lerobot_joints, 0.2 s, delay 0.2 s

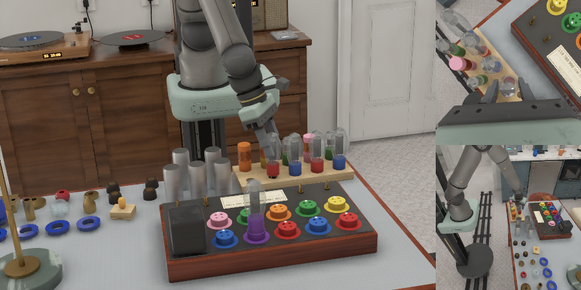R joints 17 32 27 124 8 14 -60, 493 101 99, 19 28 -94, 83 -56 0, 42. Torso joints 510. Base. Camera 1767 -186 675, -91 11 -39, 15 99 -7
{"j1.pos": 17.4, "j2.pos": 31.7, "j3.pos": 26.5, "j4.pos": 124.5, "j5.pos": 8.5, "j6.pos": 14.1, "j7.pos": -60.1, "grip.pos": 38, "t1.pos": 509.9, "forward.pos": 0.0, "left.pos": 0.0, "turn_left.pos": 0.0}

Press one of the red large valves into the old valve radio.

{"j1.pos": 15.8, "j2.pos": 29.1, "j3.pos": 23.8, "j4.pos": 113.7, "j5.pos": 9.4, "j6.pos": 27.1, "j7.pos": -59.9, "grip.pos": 29, "t1.pos": 510.2, "forward.pos": 0.1, "left.pos": 0.2, "turn_left.pos": 0.0}
